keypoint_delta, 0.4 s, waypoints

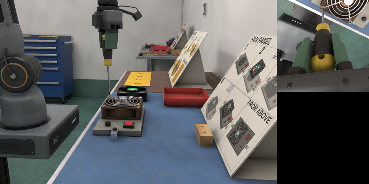R -97 57 835, -1 100 -1, 55 0 -84, 31. Base. Camera 288, 0 25 97, 100 -1 0

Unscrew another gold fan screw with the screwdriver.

R500504501494500477509500520 B500500500
